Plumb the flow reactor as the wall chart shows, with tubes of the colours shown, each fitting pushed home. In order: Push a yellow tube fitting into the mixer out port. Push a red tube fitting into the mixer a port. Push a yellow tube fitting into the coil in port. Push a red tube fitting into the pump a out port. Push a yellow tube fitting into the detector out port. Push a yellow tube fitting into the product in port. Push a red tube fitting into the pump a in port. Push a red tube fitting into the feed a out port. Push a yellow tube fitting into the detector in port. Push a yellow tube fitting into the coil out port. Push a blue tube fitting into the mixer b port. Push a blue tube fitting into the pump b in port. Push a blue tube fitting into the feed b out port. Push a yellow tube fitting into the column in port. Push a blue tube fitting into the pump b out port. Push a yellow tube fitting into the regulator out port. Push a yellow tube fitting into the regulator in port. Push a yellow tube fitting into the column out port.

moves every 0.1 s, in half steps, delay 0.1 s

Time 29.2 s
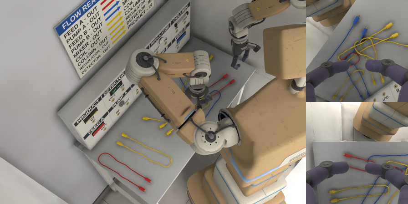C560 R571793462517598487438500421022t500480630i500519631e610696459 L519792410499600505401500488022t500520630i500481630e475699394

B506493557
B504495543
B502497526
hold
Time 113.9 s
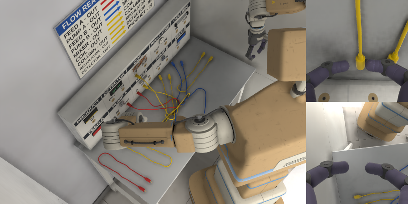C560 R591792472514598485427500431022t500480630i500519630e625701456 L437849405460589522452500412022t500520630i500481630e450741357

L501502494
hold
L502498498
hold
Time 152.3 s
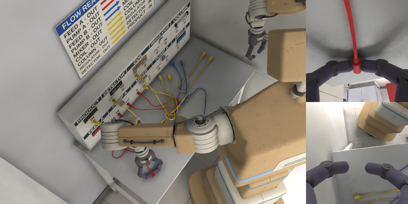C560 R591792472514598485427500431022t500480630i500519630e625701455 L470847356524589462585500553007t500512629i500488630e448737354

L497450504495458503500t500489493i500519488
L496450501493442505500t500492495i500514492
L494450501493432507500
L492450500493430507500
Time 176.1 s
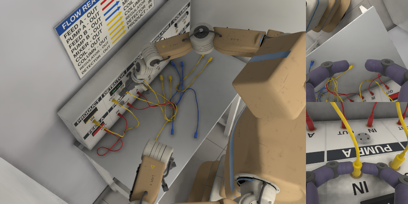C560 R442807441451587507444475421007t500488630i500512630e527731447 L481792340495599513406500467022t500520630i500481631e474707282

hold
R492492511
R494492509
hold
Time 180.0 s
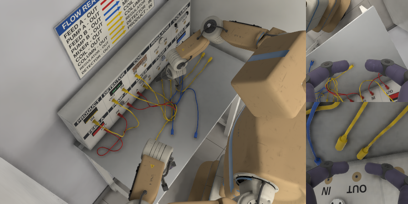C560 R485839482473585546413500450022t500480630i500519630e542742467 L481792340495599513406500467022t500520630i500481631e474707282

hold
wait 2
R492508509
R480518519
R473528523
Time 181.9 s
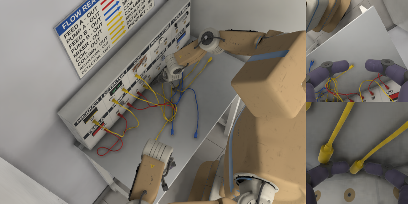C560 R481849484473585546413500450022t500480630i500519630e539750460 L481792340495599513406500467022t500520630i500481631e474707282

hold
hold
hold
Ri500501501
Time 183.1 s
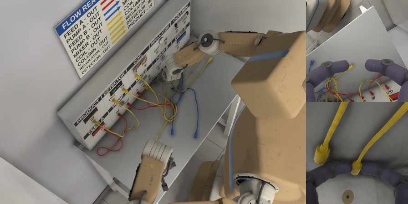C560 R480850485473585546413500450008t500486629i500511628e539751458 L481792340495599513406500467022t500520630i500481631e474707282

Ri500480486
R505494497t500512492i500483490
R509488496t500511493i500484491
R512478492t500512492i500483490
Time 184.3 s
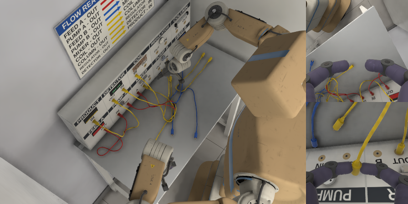C560 R484822476463584539426499432008t500486629i500511629e545731474 L481792341495599513406500467022t500520630i500481631e474707282

R461422458500474498500
R455442471500478500500t500521485i500472480
R457470492500486500500
R467490504t500520485
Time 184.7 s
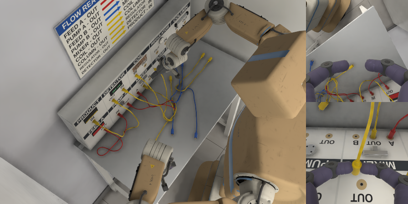C560 R475809469458585532439500420007t500488629i500511630e543721473 L481792340495599513406500467022t500520630i500481631e474707282

R483498505t500516488i500476484
Rt500513491i500480488
Rt500509494i500486493
hold
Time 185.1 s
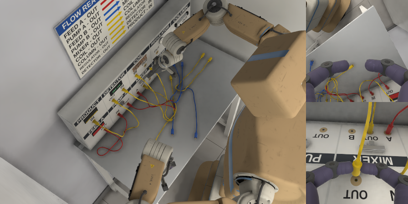C560 R472809469458585532440500420007t500487630i500511630e542721472 L481792340495599513406500467022t500520630i500481631e474707282

R500496502495496495500
R495490505485488481500
R490486508480486476500
R488488508487490483500t500511493i500485492
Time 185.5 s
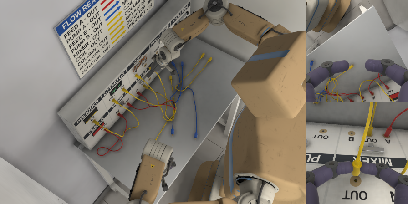C560 R471808470465591522445499417007t500487630i500511630e542720471 L481792340495599513406500467022t500520630i500481631e474707282

R491494506t500510493i500486493
hold
hold
hold
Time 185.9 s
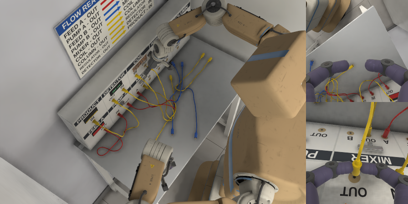C560 R469807471467592520446499416007t500487630i500511630e540720470 L481792340495599513406500467022t500520630i500481631e474707282

hold
R502498500
R500496502
R497496504500502500500
R493494507
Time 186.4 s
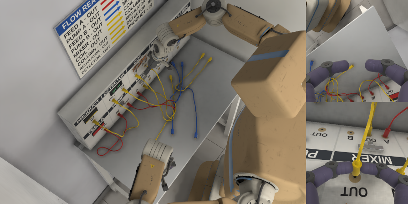C560 R469807472467592520446499416007t500487630i500511630e540720470 L481792340495599513406500467022t500520630i500481631e474707282

R493494507
R495494505
Rt500512492i500483491
Rt500514490i500480488
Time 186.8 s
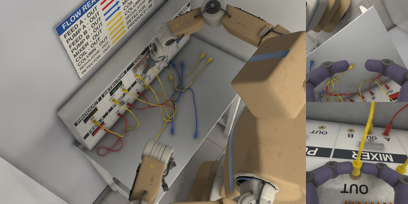C560 R468807472468592520445499416007t500487630i500511630e539720469 L481792340495599513406500467022t500520630i500481631e474707282

Rt500516488i500477485
R497496504t500519486i500474481
R495496505t500520484i500471478
R493496507
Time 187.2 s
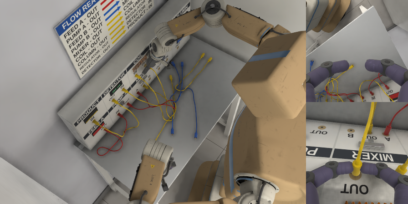C560 R468807473468592520445499416007t500487630i500512630e539720469 L481792340495599513406500467022t500520630i500481631e474707282

R490496508t500520484
R488496510
R487494512
R485492513t500519485i500470476
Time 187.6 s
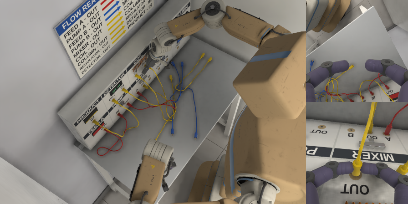C560 R467807473468593520446500416007t500488629i500512630e538721468 L481792340495599513406500467022t500520630i500481631e474707282

R483492515
R483492515
R486492511
hold
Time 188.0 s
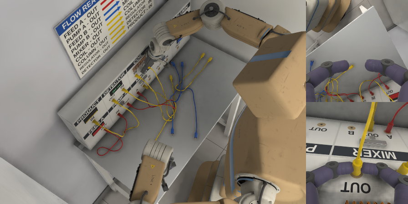C560 R466808474468593520446500416007t500488629i500512630e538721467 L481792340495599513406500467022t500520630i500481631e474707282

R493492507
R495492503
hold
R497492504
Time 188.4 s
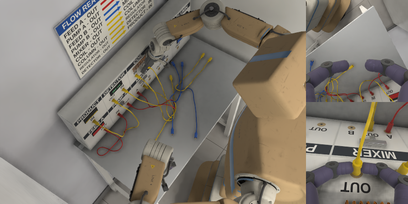C560 R466808474468592521445500416007t500488629i500511630e538721467 L481792340495599513406500467022t500520630i500481631e474707282

hold
hold
R500492500t500515490i500476483
R502492498t500505497i500491496
R505484497t500499500i500501500
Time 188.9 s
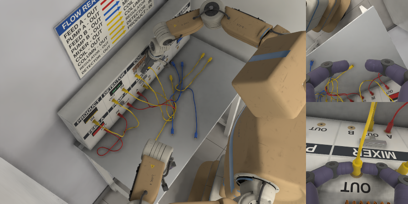C560 R466807474468592521445499416007t500488629i500511630e538721468 L481792340495599513406500467022t500520630i500481631e474707282

R511472494t500497499i500503500
R522460484500496500500t500495499i500505499
R534456470500488500500t500494500i500507500
R548462454500470500500t500496501e535466531
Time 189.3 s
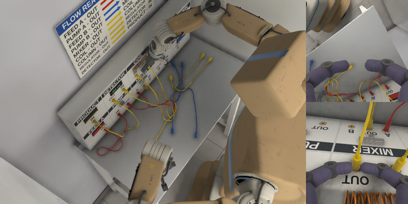C560 R468802472467592520447499415014t500484629i500515630e542716472 L481792340495599513406500467022t500520630i500481631e474707282

R561476441500454500500
R564494431500446500500t500499501
R562508424500442500500
R554520423500442500500
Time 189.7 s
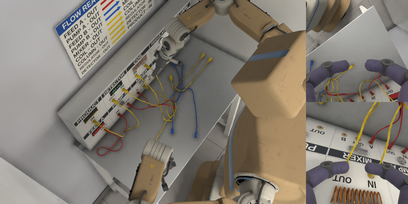C560 R478798462462592511471500404022t500481630i500519630e549713478 L481792340495599513406500467022t500520630i500481631e474707282

R544532423498444500500
R534542419498442500500
R528548420500442500500e489526494
R519552422500442500500
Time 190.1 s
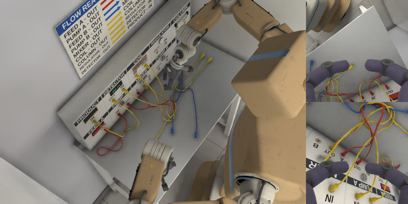C560 R487805445461592495511500401022t500480630i500519630e552716481 L481792341495599513406500467022t500520630i500481631e474707282

R513556423500442502500
R511558425498444502500
R512558427498444500500
R512558427500444500500
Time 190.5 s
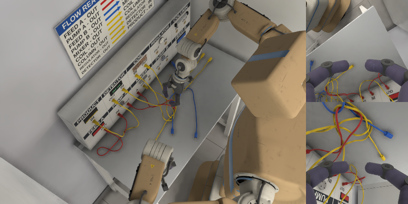C560 R490817429465592480550500413022t500480630i500519630e548723477 L481792340495599513406500467022t500520630i500481631e474707282

R510558429500444502500
R510562431500444502500e461538451
R508564436500446502500e460538445
R506556450500458502500
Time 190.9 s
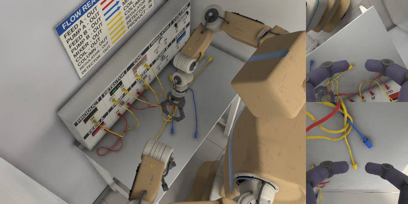C560 R492830414476592468580500440022t500480630i500519630e540732469 L481792340495599513406500467022t500520630i500481631e474707282

R505546462500468502500
R504524480500484502500
hold
R504498501500500500500
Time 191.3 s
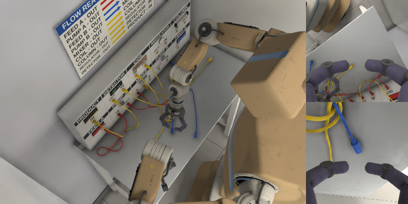C560 R493840406484591463592500460022t500480630i500519630e535738461 L481792340495599513406500467022t500520630i500481631e474707282

hold
R502496500
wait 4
R502498502
hold
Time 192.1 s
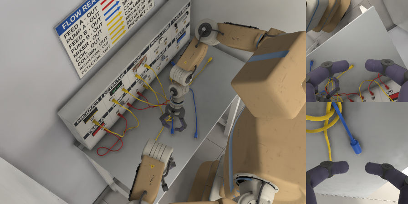C560 R493839406484591463592500460022t500480630i500519630e535738461 L481792340495599513406500467022t500520630i500481631e474707282

hold
hold
R504524503
R505548507
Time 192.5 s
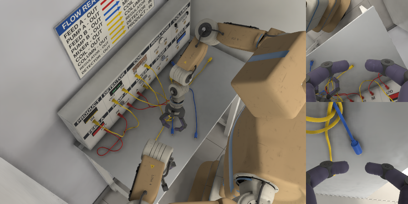C560 R493840407484591463592500460022t500480630i500519630e535738461 L481792340495599513406500467022t500520630i500481631e474707282

R505550505
R504534503
R504518501
hold
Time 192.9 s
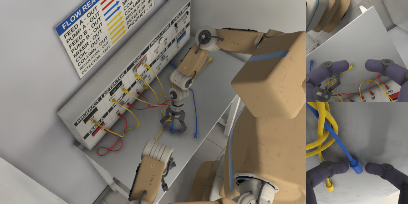C560 R493849408484591463592500460022t500480630i500519630e536745458 L481792340495599513406500467022t500520630i500481631e474707282

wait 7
R504500499
Rt500500501
hold
Ri500500501
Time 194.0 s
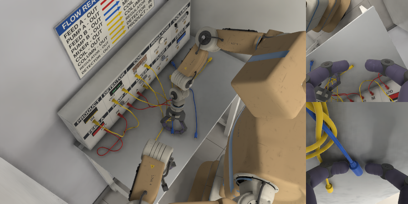C560 R494850408484591463592500460022t500481630i500519630e536745458 L481792340495599513406500467022t500520630i500481631e474707282

hold
Rt500505501i500496501
Rt500505500i500495500
Ri500495500
Rt500503500i500495500
Rt500501499i500495498
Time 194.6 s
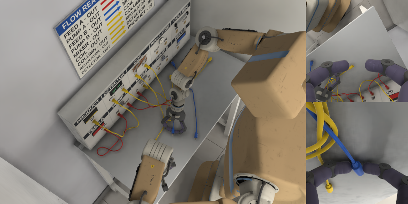C560 R494850408484591463592500460013t500485630i500515630e536745458 L481792340495599513406500467022t500520630i500481631e474707282

Rt500509494i500484490
R502502500t500516488i500474480
Rt500516488i500474480
R502498500t500513493i500478486
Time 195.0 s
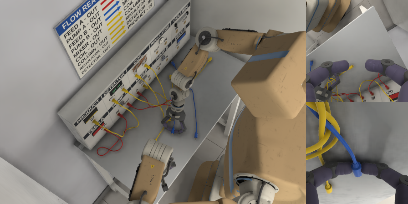C560 R494850408484591463592500460008t500487627i500512629e536745458 L481792340495599513406500467022t500520630i500481631e474707282

Rt500510496i500481489
Rt500508498i500483491
Rt500510496i500480488
Rt500513493i500478485
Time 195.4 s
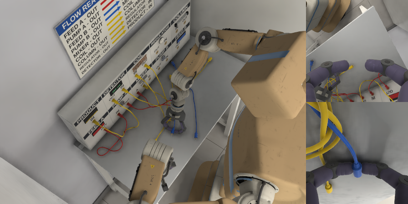C560 R494850408484591463592500460007t500487628i500512629e536745458 L481792340495599513406500467022t500520630i500481631e474707282

Rt500515491i500475482
Rt500517489i500473479
Ri500472478
R502496500t500518489i500471477
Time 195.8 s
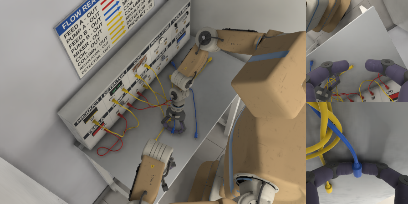C560 R494850408484591463592500460007t500488627i500512629e536745458 L481792340495599513406500467022t500520630i500481631e474707282

R502488500
R502476502t500515491i500473480
R501462504498506500500t500512494i500477485
R501448506498514498500t500508497i500481489
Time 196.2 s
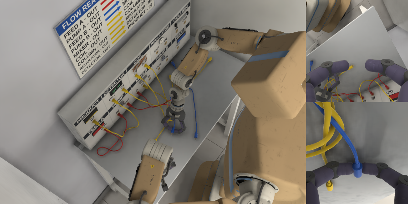C560 R494847408484591463592500460007t500489628i500512629e537743460 L481792340495599513406500467022t500520630i500481631e474707282

R502430511496530491500t500507497i500484491
R503418517492544488500e515452538
R505416527490550488500t500509495i500482489
R512424541490554488500t500512493i500479486
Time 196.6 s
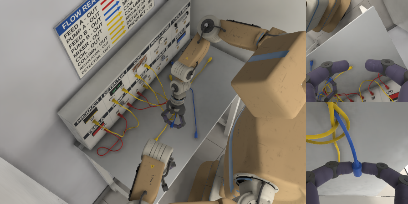C560 R493833411480591463579493439008t500488629i500512630e540733469 L481792340495599513406500467022t500520630i500481631e474707282

R521446559488554487500t500514491i500477483
R528468573488554489500t500516490i500474480
R530490583485554491500t500517488i500472477
R528502585485552493500t500518487i500470475
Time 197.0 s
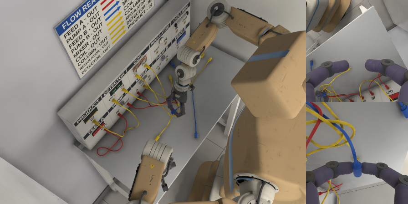C560 R497824422474590465554484417007t500488629i500512630e549730478 L481792340495599513406500467022t500520630i500481631e474707282

R523508588485552495500t500516490i500473479e570506540
R517508589485554495500t500512493i500477484
R509508587484554497500t500509496i500481488
R501512588486554499500t500507497i500485491
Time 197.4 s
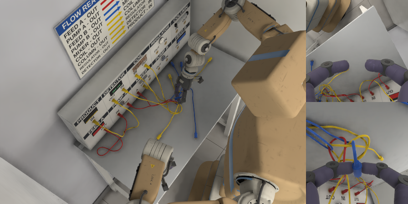C560 R501825440465588467519472406007t500488628i500512630e564732487 L481792341495599513406500467022t500520630i500481631e474707282

R489516586485554501500
R480522582485554501500i500485490
R469526573485552503500t500509495i500484490
R458530567487554506500t500510494i500483489
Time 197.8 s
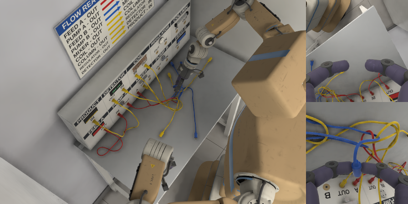C560 R498830460453584474479460411007t500487630i500511630e574737490 L481792341495599513406500467022t500520630i500481631e474707282

R446534555486554508500t500512493i500480486
R437536541488550508500t500514491i500477483
R428536523493538507500t500516489i500475480
R427530506497522504500t500518488i500472477e435536457
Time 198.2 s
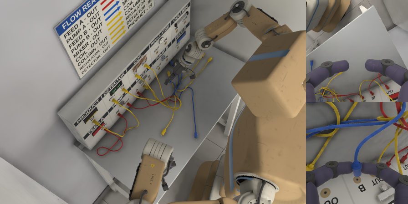C560 R486837471442580485451451428007t500488629i500511630e569745485 L481792341495599513406500467022t500520630i500481631e474707282

R438524494t500518487i500471475e435528457
R457514492t500518488
R479506492i500471476
Rt500514492i500475481
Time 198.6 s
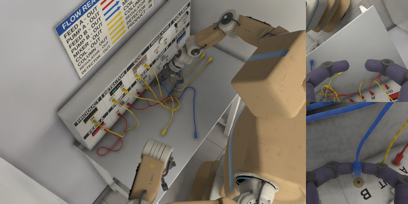C560 R474842471440579488447450431006t500488628i500512630e560750479 L481792341495599513406500467022t500520630i500481631e474707282

Rt500511495i500479486
Rt500507497i500484490
hold
Ri500485490
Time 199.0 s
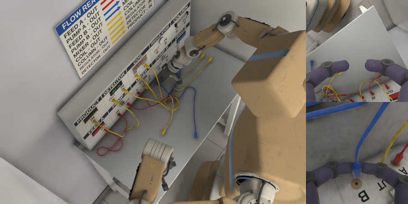C560 R474842471440579488447450431007t500487630i500511630e560749479 L481792341495599513406500467022t500520630i500481631e474707282

R501496496
hold
hold
hold
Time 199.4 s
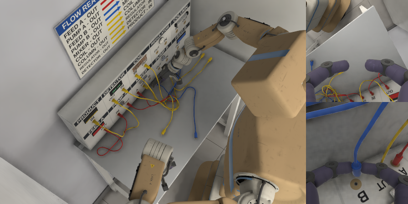C560 R474842471440579488447450431007t500487630i500511630e560749479 L481792341495599513406500467022t500520630i500481631e474707282

R495492505500512502500
R487488512502522502500
R485490513502520502500
R486494511
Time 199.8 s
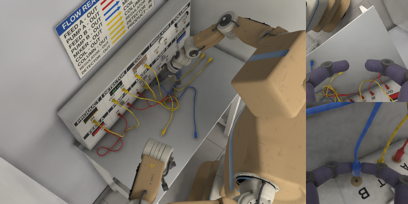C560 R473841472439579493443450435007t500487630i500511630e560750479 L481792341495599513406500467022t500520630i500481631e474707282

R486496511
R486494509
hold
R496494501t500510494i500484489
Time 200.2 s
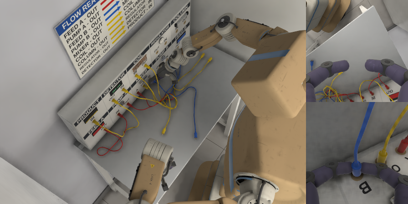C560 R469841475438579495441450437007t500487630i500511630e557750477 L481792341495599513406500467022t500520630i500481631e474707282

Rt500512493i500481487
Rt500514491i500478484
Rt500515490i500476481
Rt500517489i500473479
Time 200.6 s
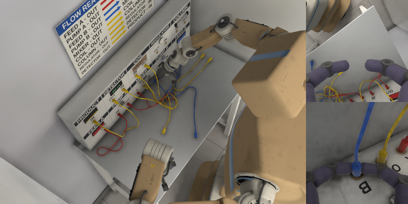C560 R469841475438579495441450437007t500488629i500511630e557750477 L481792341495599513406500467022t500520630i500481631e474707282

Rt500518488i500471476
R495494503
R493494507
R490494508t500518489
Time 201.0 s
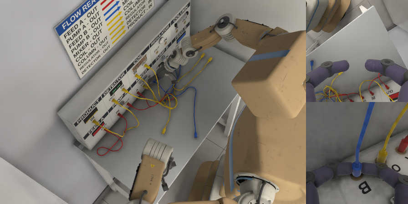C560 R469841475438579495441450437006t500488628i500511629e556751476 L481792340495599513406500467022t500520630i500481631e474707282

R490492510
R487492512
R485492515
R483490515
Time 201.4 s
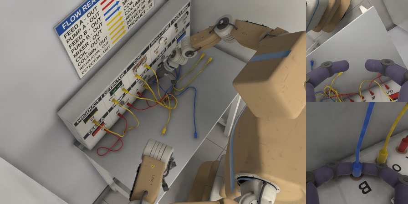C560 R468841475439579495441450437006t500488628i500511629e556751475 L481792340495599513406500467022t500520630i500481631e474707282

R482490517t500518488i500471478
R482488517
hold
R487490514
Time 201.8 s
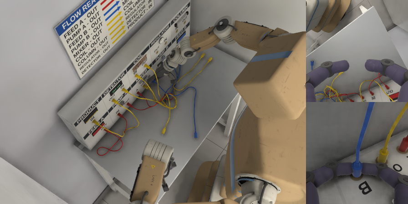C560 R468842475439579495441450437006t500488627i500511629e555751474 L481792340495599513406500467022t500520630i500481631e474707282

R490490510
R492490511
hold
hold
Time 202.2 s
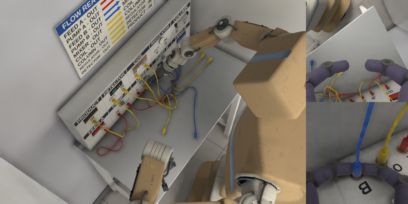C560 R468842475439579495441450437006t500488627i500511629e555751475 L481792340495599513406500467022t500520630i500481631e474707282

hold
R487492512
R487492516
R484490517
